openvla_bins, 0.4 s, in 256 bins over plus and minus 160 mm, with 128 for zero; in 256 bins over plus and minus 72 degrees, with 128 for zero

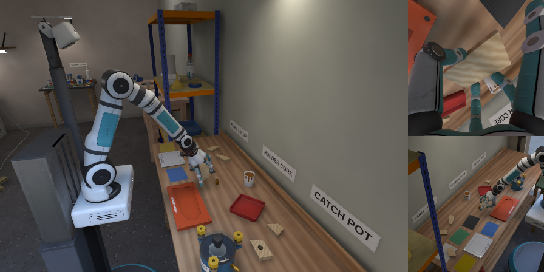R 6 186 1254, 42 67 61, 90 -40 -18, 55, tips 0 -36 147, 97 -32 141, 21 28 147, -21 28 147, -97 -32 141. Base. Camera 780, -1 -92 -40

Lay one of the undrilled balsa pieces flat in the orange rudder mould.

67 154 87 104 105 147 65 128 128 128 128 128 128 128 128 128 128 128 128 128 128 128 128 128 128
